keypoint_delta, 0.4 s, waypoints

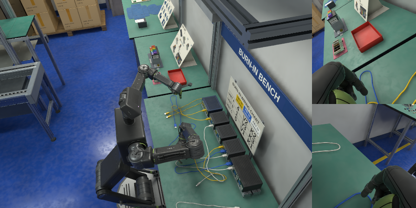R 70 1411 875, 24 93 -29, -76 -1 -65, 19, tips 15 23 124, 15 71 125, 7 44 74, -10 40 66, -22 39 60. L 85 1326 1414, 16 99 4, 18 1 -98, 11, tips 15 -28 125, 15 -66 125, 6 -43 74, -10 -40 66, -21 -39 60. Base. Camera 1498, -6 70 71, 100 8 0

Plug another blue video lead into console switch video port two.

R482496569456503466447503510t500500500i500500500m500500499l500500500 L500500500500501505502501496t500501499i500500500m500500500r500500499l500500500 B500500500
